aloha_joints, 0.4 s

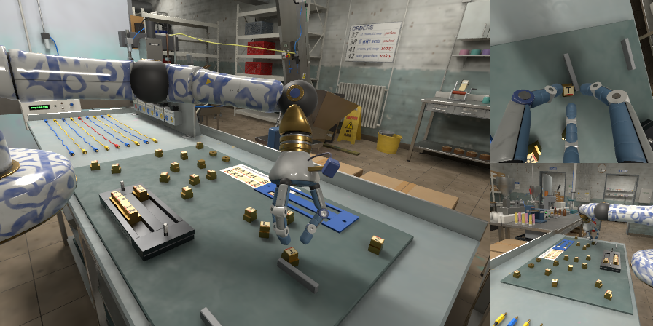R joints 2 90 -87 63 62 78 163, 502 -407 65, -33 -34 -88, -73 69 1, 32, tips 0 -24 147, 21 12 147, -21 12 147. Torso joints 589. Base. Camera 178 -646 346, 61 71 -35, 77 -64 4
[0.028, 1.578, -1.526, 1.091, 1.091, 1.364, 2.842, 0.23, 0.000, -0.024, 0.147, 0.021, 0.012, 0.147, -0.021, 0.012, 0.147, 0.589, 0.000, 0.000, 0.000]

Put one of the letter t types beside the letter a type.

[0.031, 1.597, -1.512, 1.083, 1.095, 1.350, 2.861, 0.23, 0.000, -0.024, 0.146, 0.021, 0.012, 0.147, -0.020, 0.012, 0.147, 0.589, 0.000, 0.000, 0.000]
